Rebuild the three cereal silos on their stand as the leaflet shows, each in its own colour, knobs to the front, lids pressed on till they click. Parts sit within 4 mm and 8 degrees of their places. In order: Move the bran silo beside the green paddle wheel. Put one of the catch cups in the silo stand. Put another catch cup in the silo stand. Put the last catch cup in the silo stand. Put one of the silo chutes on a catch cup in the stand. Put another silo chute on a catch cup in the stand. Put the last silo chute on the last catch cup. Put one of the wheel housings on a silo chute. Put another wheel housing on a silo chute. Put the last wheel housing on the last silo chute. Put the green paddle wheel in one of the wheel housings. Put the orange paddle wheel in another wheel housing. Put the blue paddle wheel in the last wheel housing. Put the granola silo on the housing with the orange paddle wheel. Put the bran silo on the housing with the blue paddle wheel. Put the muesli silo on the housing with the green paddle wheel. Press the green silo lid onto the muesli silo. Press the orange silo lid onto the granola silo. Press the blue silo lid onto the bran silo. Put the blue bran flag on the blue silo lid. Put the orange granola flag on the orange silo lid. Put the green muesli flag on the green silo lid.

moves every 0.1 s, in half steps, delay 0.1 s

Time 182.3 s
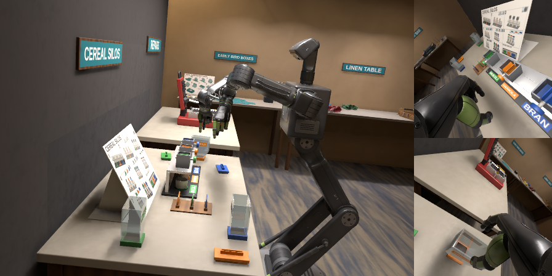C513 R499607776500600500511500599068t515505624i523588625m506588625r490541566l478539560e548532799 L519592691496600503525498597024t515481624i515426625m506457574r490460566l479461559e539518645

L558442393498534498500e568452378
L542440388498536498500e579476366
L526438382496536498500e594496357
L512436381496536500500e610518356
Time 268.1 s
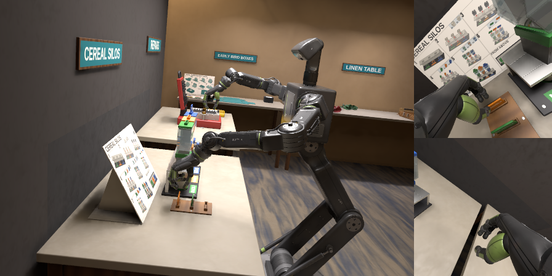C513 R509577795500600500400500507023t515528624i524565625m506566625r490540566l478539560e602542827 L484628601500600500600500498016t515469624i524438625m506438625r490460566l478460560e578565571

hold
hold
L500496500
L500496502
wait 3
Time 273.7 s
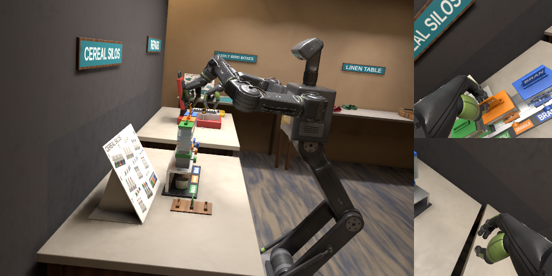C513 R510577796500600500400500507023t515528624i524565625m506566625r490540566l478539560e602542827 L485560679500600500600500497000t516461624i524447625m506446625r490458556l478459551e540539611

hold
hold
L500502496496500508500
L500506498494498516500
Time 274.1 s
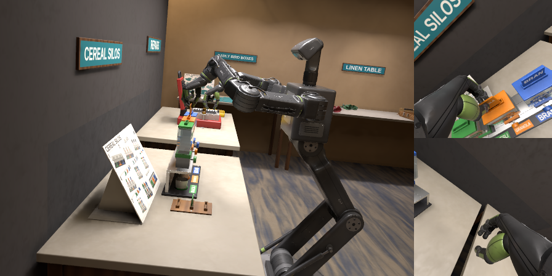C513 R509577796500600500400500508023t515528624i524565625m506566625r490540566l478539560e602542827 L485560679499600500600501497000t516461624i524447625m506446625r490458556l478459551e540539611

L500508500
L502510498
L502512498
L502514496
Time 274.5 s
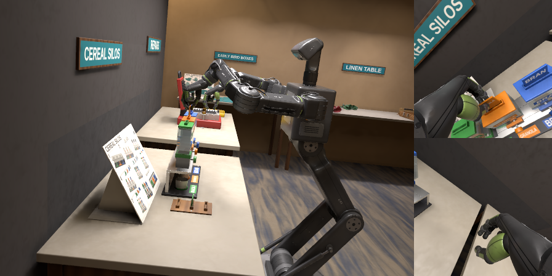C513 R510577796500600500400500507023t515528624i524565625m506566625r490540566l478539560e602542827 L484562679493600498600507498000t516461624i524447625m506446625r490458556l478459551e540540611

L502512496
L504508498e500500500
L504504498e500498500
Le500498500
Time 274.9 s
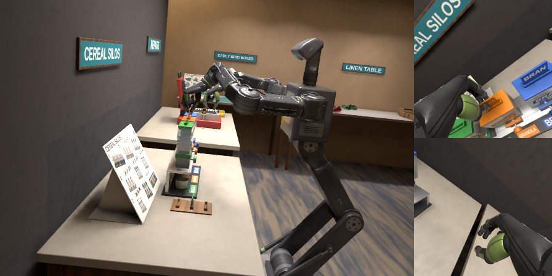C513 R509577796500600500400500507023t515528624i524565625m506566625r490540566l478539560e602542827 L484565679493600498600507498000t516461624i524447625m506446625r490458556l478459551e540542610

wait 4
L502498496
Lt500489496r500499500
L504498496
hold
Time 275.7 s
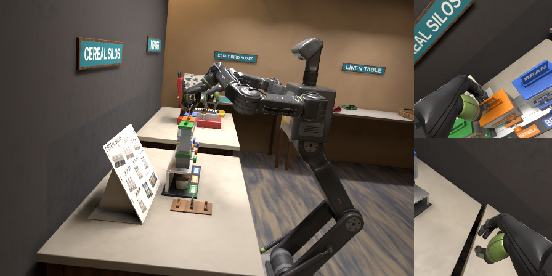C513 R510577796500600500400500507023t515528624i524565625m506566625r490540566l478539560e602542827 L484565678493600498600507498000t515461624i524447625m506446625r490457556l478459551e540541610

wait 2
Lt500494498i499504499m500503499
Lt501500500i500501500m500501500
Lt500502500i500498500m500498500
Lt500504500i500496500m500496500
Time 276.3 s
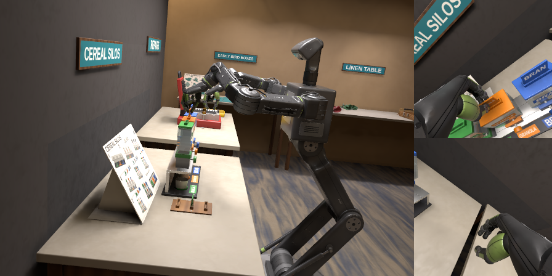C513 R510577796500600500400500507023t515528624i524565625m506566625r490540566l478539560e602542827 L484565678493600498600507498001t516463624i524447626m506446625r490457556l478459551e540541609

Lt499506500i501491500m500492500r500501502l500501501
Li500492500r500500504l501503503
Lt500503501i500495500r500501504l500502505
Ll500501503
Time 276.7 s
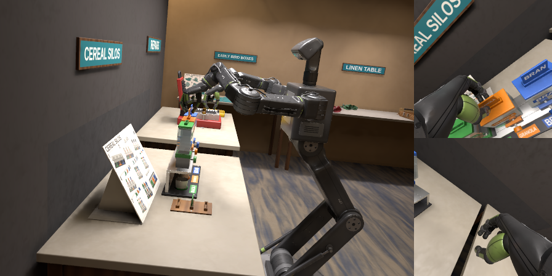C513 R509577796500600500400500507023t515528624i524565625m506566625r490540566l478539560e602542827 L484565678493600498600507498014t515468624i524439626m506439625r490458558l479460552e540542610

L502492498r500503504l500500502
L502484498r500502504l501500502
L502466492r500501504
L504444484l500500502
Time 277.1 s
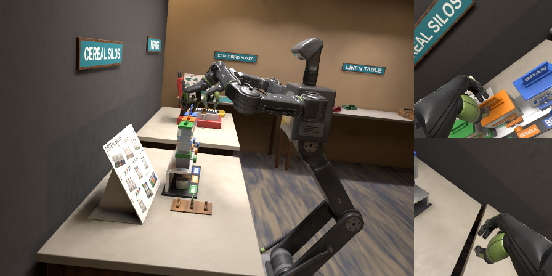C513 R509577796500600500400500507023t515528624i524565625m506566625r490540566l478539560e602542827 L484563678493600498600507498016t515469625i524437626m506438625r490460564l479461557e540541610

L507436464r500500502l500500502
L513446436
L516472410500500498500
L520502390l500500501e547508417
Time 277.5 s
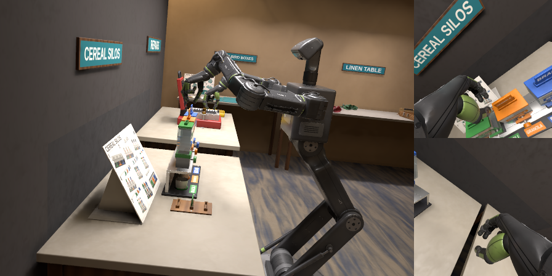C513 R510577796500600500400500507023t515528624i524565625m506566625r490540566l478539560e602542827 L486551668493600498600507498016t515469625i524437626m506438625r490460566l479461559e543536605

L522522380502500496500
L524530376
L522534378500500498500
L522540382500500496500
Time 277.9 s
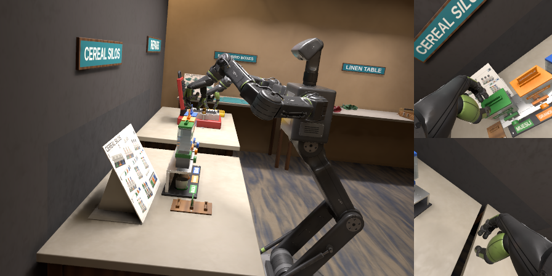C513 R509577795500600500400500507023t515528624i524565625m506566625r490540566l478539560e602542827 L490557642495600499600505498016t515469625i524437626m506438625r490460566l478461560e555540586

L520552394
L516572410500500498500
L513590428
L511606444500500498500e557524469
